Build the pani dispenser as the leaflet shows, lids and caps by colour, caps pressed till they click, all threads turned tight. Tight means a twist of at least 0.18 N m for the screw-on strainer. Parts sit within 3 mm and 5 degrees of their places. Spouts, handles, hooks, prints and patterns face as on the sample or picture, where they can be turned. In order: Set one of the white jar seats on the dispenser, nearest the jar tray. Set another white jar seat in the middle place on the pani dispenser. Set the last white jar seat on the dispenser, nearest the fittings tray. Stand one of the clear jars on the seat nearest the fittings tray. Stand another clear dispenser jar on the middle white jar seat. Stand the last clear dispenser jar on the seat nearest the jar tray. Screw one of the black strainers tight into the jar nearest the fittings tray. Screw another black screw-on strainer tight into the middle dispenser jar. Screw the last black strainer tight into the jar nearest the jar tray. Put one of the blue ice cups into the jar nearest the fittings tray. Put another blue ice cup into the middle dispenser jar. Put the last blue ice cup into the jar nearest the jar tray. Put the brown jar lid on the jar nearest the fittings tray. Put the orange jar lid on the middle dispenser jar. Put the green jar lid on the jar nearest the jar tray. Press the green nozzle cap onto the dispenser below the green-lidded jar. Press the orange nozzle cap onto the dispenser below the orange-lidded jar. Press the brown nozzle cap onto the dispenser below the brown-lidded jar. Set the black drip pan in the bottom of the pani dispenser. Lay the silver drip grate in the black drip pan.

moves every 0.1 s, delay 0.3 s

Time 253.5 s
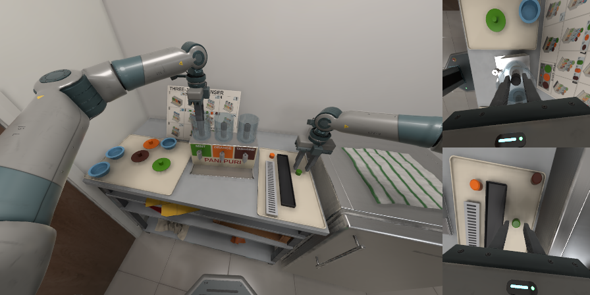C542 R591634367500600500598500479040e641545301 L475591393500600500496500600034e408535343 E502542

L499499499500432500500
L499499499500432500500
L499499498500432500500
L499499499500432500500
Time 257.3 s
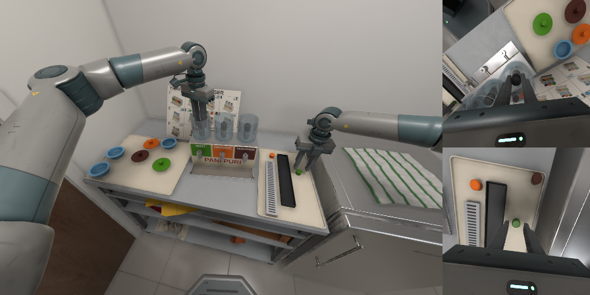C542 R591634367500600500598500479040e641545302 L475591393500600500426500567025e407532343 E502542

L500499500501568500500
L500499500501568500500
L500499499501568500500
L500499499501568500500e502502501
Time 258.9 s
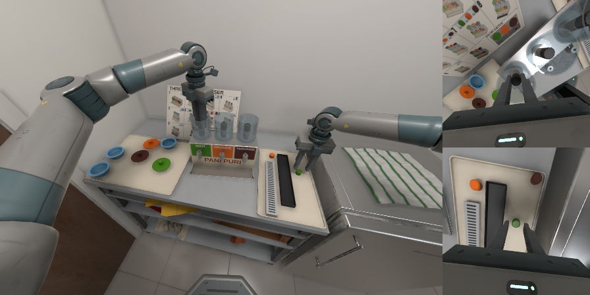C542 R591634367500600500598500479040e641545301 L475591393500600500574500433025e407538344 E502542

hold
hold
L499499499500502500513
hold
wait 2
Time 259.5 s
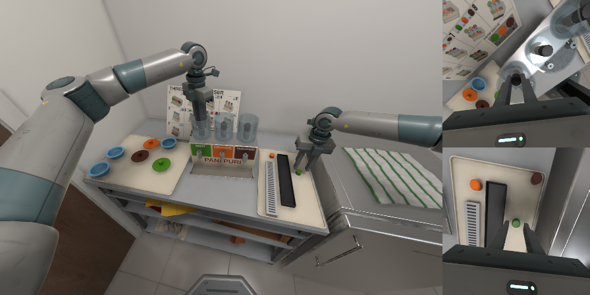C542 R591634367500600500598500479040e641545302 L475591393500600500571500430025e408538344 E502542

hold
hold
L499491499501496500500
L499482499501491500500
L499468499500484500500
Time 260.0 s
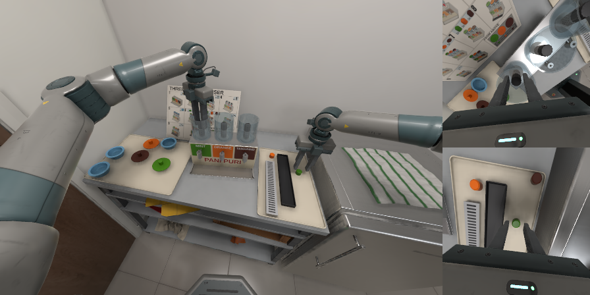C542 R591634367500600500598500479040e641545302 L475591393500600500570500429038e408538344 E502542

L496459499500480500504
L486455504500481499500e501467494
L472458509500483499510e493465490
L455471517500485499500e486475490
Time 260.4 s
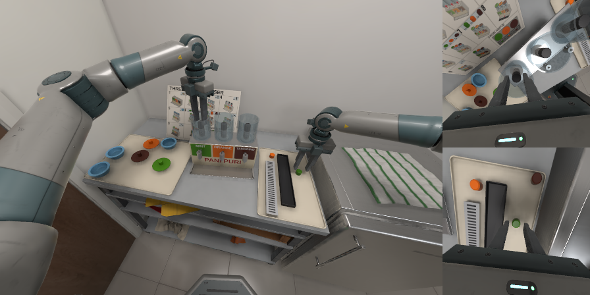C542 R591634367500600500598500479040e641545301 L475584393500600500579500438038e408535343 E502542

L445489521500486500506
L445514522500487500500
L451534521500489500505
L458548518500490500500
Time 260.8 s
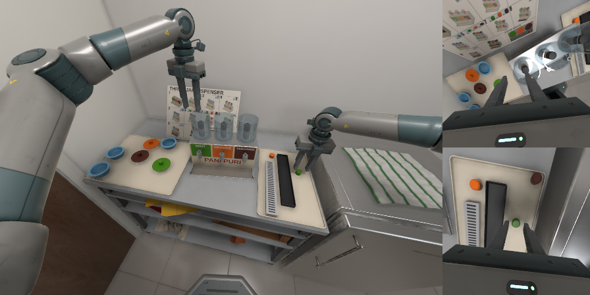C542 R591634367500600500598500479040e641545302 L465571398500600500590500456056e406524341 E502542

L462554515500490501506
L464556514501490501500
L465557514501489500508
L465557515501488500500
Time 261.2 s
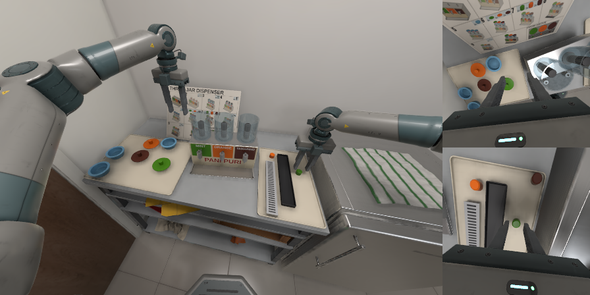C542 R591634367500600500598500479040e641545301 L449583405501600500595499469067e398530339 E502542

L465557515500487500510
L466557515500485500500
L467556515501483500513
L471552514501480500500
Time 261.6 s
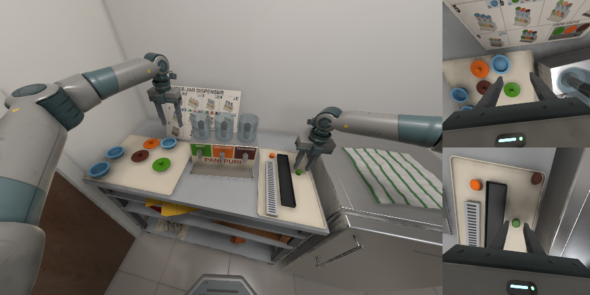C542 R591634367500600500598500479040e642545302 L436603411500600500598500482085e392541338 E502542

L476545513501479500506
L484536510501481500500
L491527506501485501500
L496516503501491501500
